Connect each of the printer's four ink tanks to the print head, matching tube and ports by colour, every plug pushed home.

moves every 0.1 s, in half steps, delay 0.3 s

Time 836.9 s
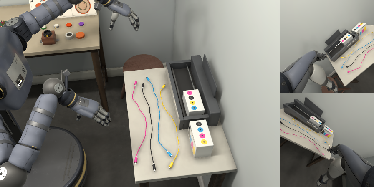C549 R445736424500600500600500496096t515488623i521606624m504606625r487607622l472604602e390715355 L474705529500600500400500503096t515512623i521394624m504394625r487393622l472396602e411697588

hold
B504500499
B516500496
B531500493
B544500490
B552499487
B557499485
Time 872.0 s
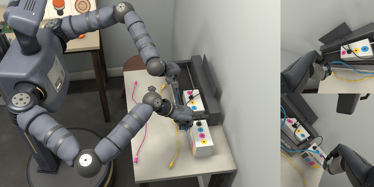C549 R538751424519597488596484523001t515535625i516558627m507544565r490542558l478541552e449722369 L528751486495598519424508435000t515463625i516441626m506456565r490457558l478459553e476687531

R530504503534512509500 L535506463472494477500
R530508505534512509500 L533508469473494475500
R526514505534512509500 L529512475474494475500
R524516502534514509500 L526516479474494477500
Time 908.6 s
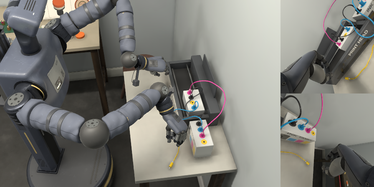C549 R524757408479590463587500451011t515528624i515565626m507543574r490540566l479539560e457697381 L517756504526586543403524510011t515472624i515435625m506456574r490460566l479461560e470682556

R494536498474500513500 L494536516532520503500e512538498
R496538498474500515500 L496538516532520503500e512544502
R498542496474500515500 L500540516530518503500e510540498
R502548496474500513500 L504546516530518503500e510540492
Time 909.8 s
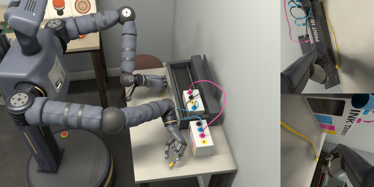C549 R523784405458553427587500450011t515528624i515565626m507543574r490540566l479539560e466718409 L519783515542553574413500550011t515472624i515435625m506456574r490460566l479461560e475709557

hold
hold
R500500500
R502502502 L500502500
R502504502 L500504498
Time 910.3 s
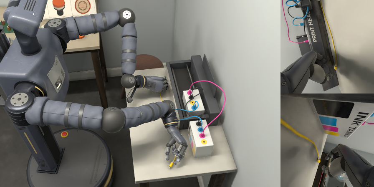C549 R524785404459553426587500451011t515528624i515565626m507543574r490540566l479539560e466719410 L519785515542553574413500550011t515472624i515435625m506456574r490460566l479461560e475712557

hold
hold
L500500500
hold
R500506500 L500506500
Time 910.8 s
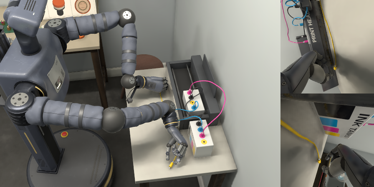C549 R524786405459553426587500451011t515528624i515565626m507543574r490540566l479539560e466720411 L519786515542553574413500550011t515472624i515435625m506456574r490460566l479461560e475712557

R502518500 L500516500
R502524500500502500500 L500522502500502500500e496528508
R502524500 L500524502e494534514
R500520502 L500520502
R498516500 L500516500
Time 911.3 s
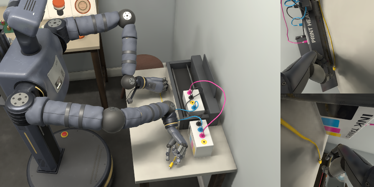C549 R524787405459553426587500451011t515528624i515565626m507543574r490540566l479539560e466721411 L519787515542553574413500550011t515472624i515435625m506456574r490460566l479461560e475713556

R500510498 L500510498
hold
hold
Rt501504500i501495500 Lt500496500i500504500
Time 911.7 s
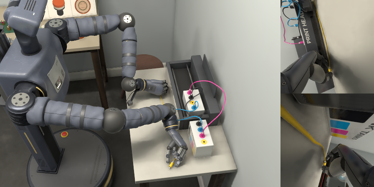C549 R524792405458553426587500450011t515528624i515565626m507543574r490540566l479539560e466725413 L520792515543553573414500551011t515472624i515435625m506456574r490460566l479461560e474719558

Ri501494500 Li500505500
Rt501504500i501494500 Lt500495500
Rt500504500i501493499 Lt501496500i501506500
Rt500504500i501493499 Lt500496500i501506500
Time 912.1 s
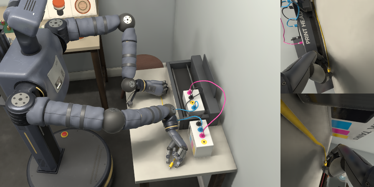C549 R525792405458553426587500450010t515529624i515564626m507543574r490540566l479539560e466725414 L520792515543553573414500551009t515471624i515436625m506456574r490460566l479461560e474719557

Rt500504500i501493499 Lt500496500i501506500
Rt500504500i501494500 Lt500496500i501507499
Rt501502499i501496498m500500499 Lt501498499i501505498
Rt501507498i502492497m500500497r500500498l500500498 Lt501494498i502509497m500500498r500500498l500500498
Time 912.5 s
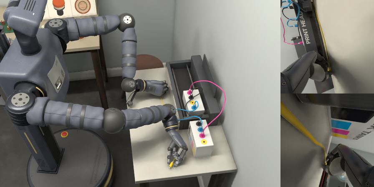C549 R525792405458553426587499450003t515533624i516559626m507543575r490540566l479539560e466725414 L520792515543553573414500551002t515466624i516441626m506456574r490460566l479461560e475719557

Rt501510496i502489495r500500497 Lt501490496i502512495m500500497r500500497
Rm500500497l500500497 Ll501500497
Ri502488496m500500497r500500497 Lt501490497i502512496m500500497r500500497
Rm500500497r500500497l501500498 Lt501491497i502510497m500500497r500500497l501500498
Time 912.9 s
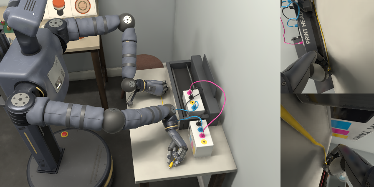C549 R525792405458553426587499450001t515534624i516558626m507543573r490540565l479539559e466725414 L520792515543553573414500551001t515465624i516442626m506456573r490460565l479460559e475719557

Rm500500497l501501498 Lt501490497i502511497m500500497l500500498
Rm500500497r500500497l501501498 Li502511496m500500497r500500497l500500498
R498500500t501511497i502487495m500500497l500500498 L500500500t501488496i502513495m500500497l500500498
R494488502t501512497i502486495m500500497r500500497l500500498 L498486498t501486496i502514495m500500497r500499497l500499498
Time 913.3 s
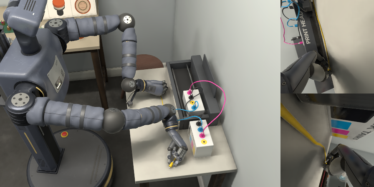C549 R525792405458553426587499450000t515535623i516557626m507543569r491540561l479540556e466725414 L520792515543553573414500551000t515465624i516443626m506456569r490460561l479460556e475719557

R490470502502500500500m500500497l500500498 L494468496498498500500m500500497l500499498
R486442502508500496500t501509498i501490497m500500497r499501498l500501498 L492442488492492494500t501490497i502510497m500500497r500499498l500499498
R484424502514500494500t501506498i501494498m500501498 L490426480486484490500t501494498i501507498r500499498l500499498e502474500
R490426500518498492500r499502499 L496428476480480488500r500499499l500499499e504478490
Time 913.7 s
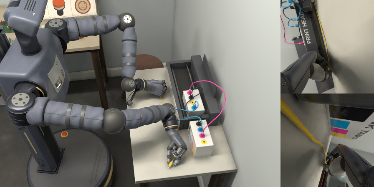C549 R524791405458553426587500450000t515535624i516556625m507544566r491540559l479540553e466724413 L519790514543553573414500550000t515465624i516443626m507456566r490460559l479460554e474718558

R496440500522498490500m500501500l500501500 L500442476478476486500m500500501r499499500e506488484
R500450502522498490500m500500501 L504452478476474486500i501507498l500500501e506496482
R504450502522498490500 L508452476476474484500
R506454502522498490500l500500501e487462466 L509454474476474484500
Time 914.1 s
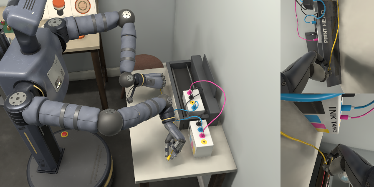C549 R521776405462563432588501452001t515534624i516557626m507545563r490541557l479541552e465711402 L518776510538558571409512539001t515465624i516443626m507456564r490459557l478459552e475713558

R508456502520498490500r500500501 L509458472478474484500
R512460502520498490500 L511462470478476486500
R516464500522498490500 L515466470476476486500
R516466500522498490500 L517466470476474484500e507498466
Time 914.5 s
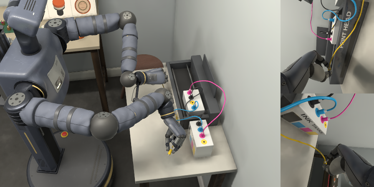C549 R523766406469576444589502453001t515534624i516557625m507544564r490542557l478542552e462703392 L519766505532567567406529516001t515465624i516443626m507456565r489458557l478459552e476713553

R516468502522498490500 L517468470476474484500e509474458
R520472502522498490500e494498486 L517472470476476484500e507456454
R520476500522498490500e486496478 L519474470478476484500e505458454
R522474500522498490500 L521474470478476486500e503468452
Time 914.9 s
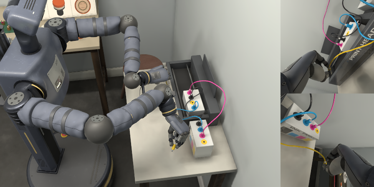C549 R526759407475587456589503455001t515534624i516557625m507544564r490542558l478542553e459698385 L522759498528575560409540492001t515465624i516443626m507456565r489458557l478459552e478714546

R522478502522498488500 L519478472476476486500e501476460
R522484502522498488500 L519484472476476484500e499480462
R524486502522496490500 L521484472476474484500e499488458
R526486503522496490500 L523486472476474486500e499498462
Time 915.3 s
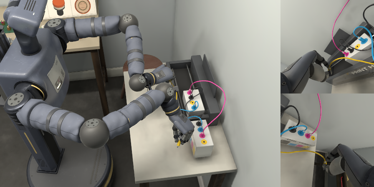C549 R532753408484595473590504458001t515534624i516557626m507544564r490542558l478542553e456696380 L527753490527582550419548465001t515465624i516443626m507456565r489458557l478459552e479704534

R524490502522498490500 L523490474476476486500e499502464
R522494502520498490500 L520494476476476484500e499506464
R524494502520498488500 L520494478476476484500e497504470
R524496500522498488500 L520496480476476486500
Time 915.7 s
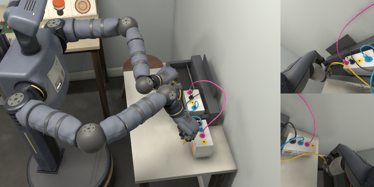C549 R537751409490599488592504460001t515534624i516557625m507544564r490542558l478542553e454697377 L531750485528587541432548445001t515465624i516443626m507456565r489458557l478459552e479703527

R524500500522498490500 L520498480476476486500
R524500502522498490500 L520500480476476484500
R522502502522498488500 L520502482476474484500
R520506502522498488500 L518504484476474484500
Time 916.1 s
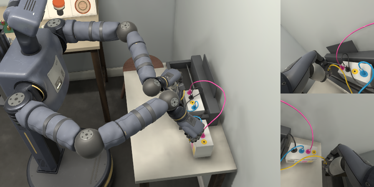C549 R542750410498600504592503462001t515534624i516557625m507544564r490542558l478542553e453700374 L536750479531590531450543425001t515465624i516443626m507456565r489458557l478459552e478704520

R520506502522498488500 L518506484476476484500
R520510502522498490500 L518508488476476484500
R520510502522496490500 L518510490476476484500
R518512502522496490500t502506498i501494498m500500501 L516510490476476484500
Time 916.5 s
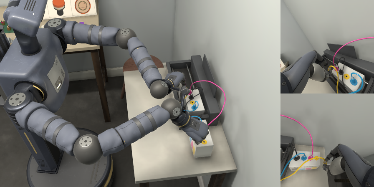C549 R548751412506598520593502464001t515534624i516557625m507544564r490542558l478542553e451704371 L540750475537590521471533410001t515465624i516443626m507456565r489458557l478459552e477708513

R516514502522498488500 L514512490476476486500
R514516502520498488500 L514514492476474486500
R514518504520498490500 L514518492476476486500
R518526508518498492500 L518526492482482488500
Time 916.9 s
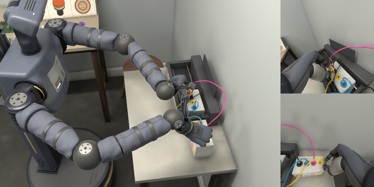C549 R552753413512592536594501467002t515534624i516557625m507544565r490542558l478542553e450710369 L545753473545588513492518402001t515465624i516443626m507456565r489458557l478459552e476712507

R518536510512500494500 L522534494488488492500
R514534510 L518532496494494496500
R508526506 L510524500498498498500
R502512504e504496504 L502512502
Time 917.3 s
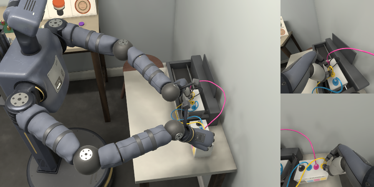C549 R556758414517585549595499468002t515534624i516557625m507544565r490542558l478542553e449716368 L549757471552585507509503400001t515465624i516443626m507456565r489458557l478459552e474715502

Re500494500 L500504500
hold
hold
R498504498506500496500 L498502502502500494500t501493498i502508497
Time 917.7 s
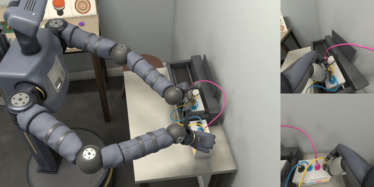C549 R558762416518585550595499468002t515534624i516557625m507544565r490542558l478542553e450719370 L551762470553585507511501401001t515465624i516443626m507456565r489458557l478459552e472718498

R498508498512500492500 L496506504504500490500i502509497
R498510498 L498510502
R498508498 L500510500500500498500m500500499r500499500
R498508500t501507499i501493498m500500499r500501499l501500499 L500510500t501492498
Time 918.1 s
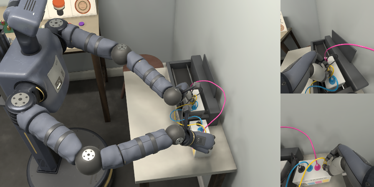C549 R557763416520583552595498467002t515534624i516557625m507544565r490542558l478542553e450719369 L551762471555583508511502401001t515465624i516443626m507456565r489458557l478459552e472718498

R500508500 L500508502
R500510500 L500508500
R500510500t501509497i501491497r500500499 L500510500t500491498i501510497r500500499l501500499
R500512500t501510497i502490497m500500499l500500499 L500512500t500489497i501512496m500499499
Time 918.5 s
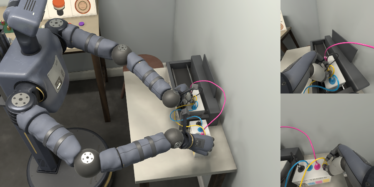C549 R557764415521581554594497467001t516534624i516557625m507544565r490542558l478542552e449722368 L551764471557582508511503401001t515466624i517443626m507456564r490457557l478459553e472720499

R502516500t501512496i502488496 L502514500t500487496i501513495
R502518502t501513496i502486495r500501499 L502516500t500486495i502515494r500499499
R502520502500498502500t501515495i502485494 L502518500t500484495i503516494
Ri503484494 Lt500483494i503517493l500500499
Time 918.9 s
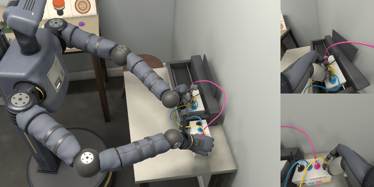C549 R557765415522581555594497467001t516535624i516557626m507544564r490542557l478542551e449722368 L550765471557581508511503401001t516465624i516444626m507455563r490458557l478459552e472721499

Rm499501499 L504516500
hold
hold
R508518498502500516500t500516494i502484493 L504510500
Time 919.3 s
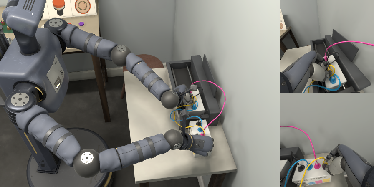C549 R557765415522581555595496468000t517535624i517556625m507544563r490543556l478542551e449723369 L550765471558581508511503401001t516465624i516444625m507455563r490457556l478459551e472721499

R510518498505500526500t500517494i502483493 L504506500t499482494i503518493
R506520498514500512500 L506506500
R498520496516500492500 L504506500
R492518496504502482500
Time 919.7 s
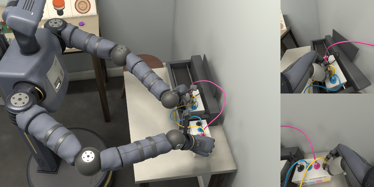C549 R558765415517581556595503468001t517535624i518556626m506545563r490543556l478542551e450723370 L550765471557581508511503401001t516465624i516444625m507455563r490457556l478459551e472721499

R492516504488502480500
R498514512478500496500e506482500
R506512512476498514500
R510514504492500524500
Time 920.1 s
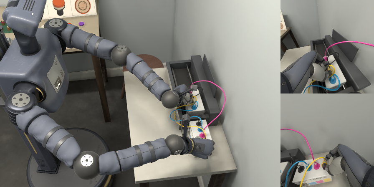C549 R557766414522576561594499467000t517535624i519556626m506545563r490543556l478542551e448725368 L550765471557582508511503401000t515465624i516444626m507455563r490457556l478459551e472721499

R510516498508500524500
R504518496510500508500
R496516498506500490500
R496516500502500490500t502516494
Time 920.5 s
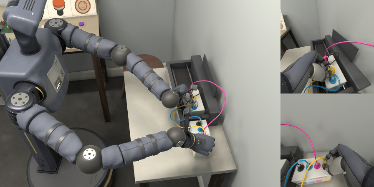C549 R558766416516583554594503467000t516535624i519556626m506545563r490543556l478542551e450721371 L550765471557582508511502401000t515465624i516444626m507455563r490457556l478459551e472721499

hold
hold
hold
R500512500 L504506500
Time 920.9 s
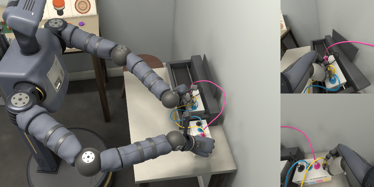C549 R557766415519579558595501468000t517535624i519556626m506545563r490543556l478542551e449723370 L550765471557582508511503401000t515465624i516444626m507455563r490457556l478459551e472721499

R500508500t501512496i500486494 L504504500t500487496i503514495
R500506500t500504499i499495498 Lt500495499i501505499
R500504500t500499500i500501500 L502504502t500501500i500499500
R500504500t500498500i500502500 Lt500502500i499498500
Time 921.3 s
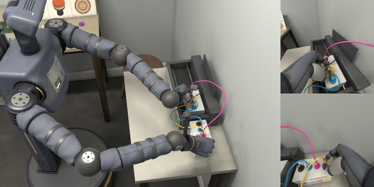C549 R557766415519579558595501468000t517535624i519556626m506545563r490543556l478542551e449723369 L550765471557582508511503401000t515465624i516444626m507455563r490457556l478459551e472721499

R500504500t501497500i501503500 Lt500503500i499497500
Rt500497500 Lt500504500i499496500
Rt500498500 Li499495500m500502503r500502503l500500503
Rt499500500i499503500m500499503r500499502l500499501 L500500500t499504500m500501503r500501503l500501503
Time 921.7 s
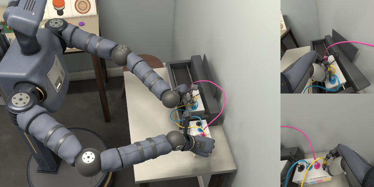C549 R557766415518580558595502468004t517534624i519559626m506545563r490543556l478542551e449723369 L550765471557582508511503401003t515467625i516442626m507455563r490457556l478459551e472721499

Rt499500500i498502500m500499506r500500504l501497503 Lt499504500m500501507r500502506l501502506
Ri497502500r500499504l500498505 Lt499503500m500500504r500501503l500501503
Rt499499501i497501500m500500506r500497505l500499503 Lt499502500i500500499r500500502l501502503
R502492502496500500500m500500502r500497504l500500502 L502494498500500502500m500500502r500500502l501501503
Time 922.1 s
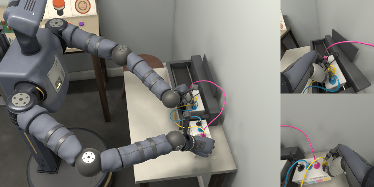C549 R557766415518580557595502468007t516532624i518562626m506544565r490542558l478540552e449723369 L550765471557582508511502401007t515469624i515438626m507456567r490458560l478460554e472721499

R502482506492500500500m500500502r500499504l500501503 L504486498498500504500
R502480508488500502500m500500502r500501503 L504484498496500506500t500502501m499500502r500500502
R500484506488500502500r500500502 L504486500496500506500m499500502r500500502
R500490504m500500502r500500502l500500501 L502492498m500500502l500499501
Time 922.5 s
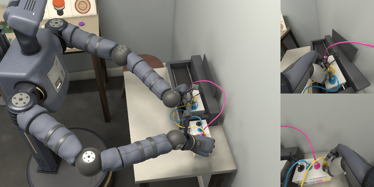C549 R558765415518581556595501468008t516531625i516563626m506544570r490540563l478539556e449722369 L551764471556583508511502401007t514469624i515438625m507456570r490459563l479461558e472720499

R500496500498500500500m500500502 L500498498498500502500t502501501m500500502
Lm500500502r500501501
R500500500t499504500i500497500m500500502l501499501 Lt502498500i500501500r500501501
Rt499506500i500494500 L500498500t501494500i500503501
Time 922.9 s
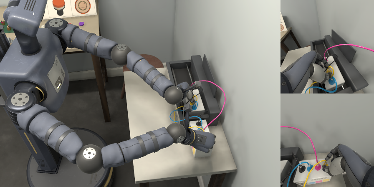C549 R558762416517584551595500468008t516530625i516563626m506544572r490540566l478540558e451719370 L551762471553585506511500401008t514470624i515437625m506456572r490459565l479461559e472718498

Rt500506500 Lt501494500
Rt500506500i501494500 Lt500495500i500504500
Rt500506500i501494500 Lt500494500i501507500
Rt500501499i501494499 Lt500495500i501507500
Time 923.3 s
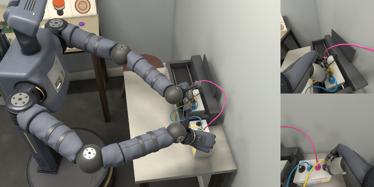C549 R558762416517585550595500468002t515534625i516559626m506544574r490540566l479539559e451719370 L551762470553585505511500401004t515466625i515439626m506457574r490460566l479461560e472718498

Rt500504498r500500499 Lt500495500i501506500
Rt501512496i502488496m500500497r500500497l500500498 Lt500494498i501507498
Rt500512497i501491497 Lt501489496i502512496m500500498r500500498l500500498
Rm500500497r500500497l501500497 Lt501486495i502515495m500500497r500500497
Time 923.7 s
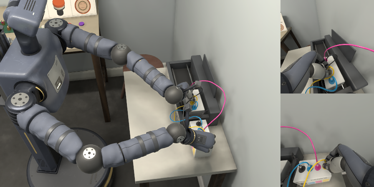C549 R558762416517585550595500468000t515536625i516555626m506544574r490540566l479539559e451719370 L551762470553585505511500401000t515462625i516443627m506456574r490460566l479461560e472718497

Rt500509498i501493498m500500497r500500497 Ll501500497
Rm500500497r500500497l500501498 Lm500500497r500500497
Rm500500497 Lm500500497r500500497l501499498
Rm500500498r500501498l500501499 Lm500500497l501500498
